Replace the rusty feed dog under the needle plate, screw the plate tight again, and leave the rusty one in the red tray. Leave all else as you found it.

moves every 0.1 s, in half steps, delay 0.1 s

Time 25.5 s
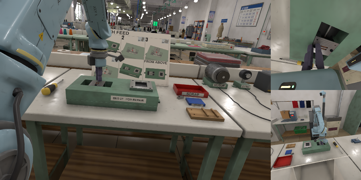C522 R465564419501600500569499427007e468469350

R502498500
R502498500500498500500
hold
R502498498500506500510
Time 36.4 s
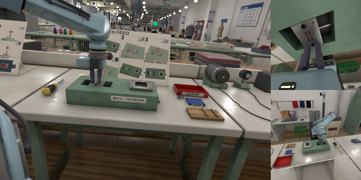C522 R466563406500600500598500478015e407491354

R497508495500618500500
R495504497500614498500
R496504499500580498500
R498502500500534500500
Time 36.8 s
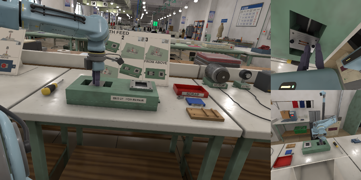C522 R465564405501600499543499410015e399508358

hold
R500500500500500500500
hold
hold
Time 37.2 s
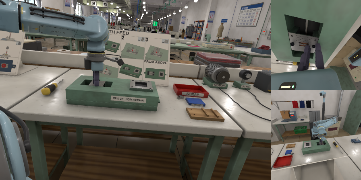C522 R464564405500600500540500409015e399508358

hold
R500500500500492500485
R500500502500478500500
R503500503500440500500e511474495
R504500501500404500500
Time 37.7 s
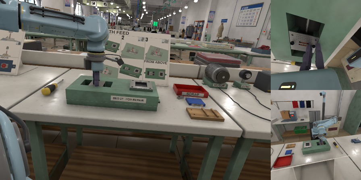C522 R464564406500600500552500415008e400505357

R504500501500386500500
R502500502498382500500
R502500502498382500500
R502500502498382500500
